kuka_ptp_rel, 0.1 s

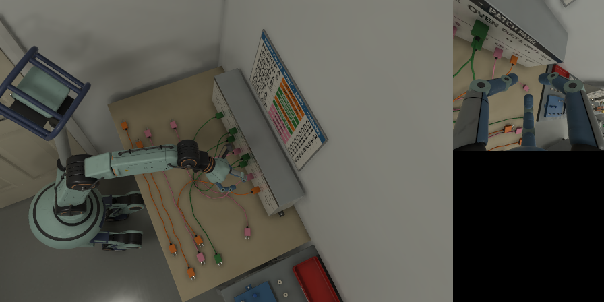R joints -7 3 68 -18 52 83, 649 7 237, 70 -14 -70, 17 -92 35, 41, tips 0 -29 146, 24 14 147, -24 14 147. Torso joints 5. Base. Camera 496 -347 1478, 9 35 -93, 100 -4 8

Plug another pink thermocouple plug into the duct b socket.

PTP_REL {A1 0.37, A2 0.98, A3 -0.77, A4 -2.45, A5 1.21, A6 4.41}
GRIP(40.5)
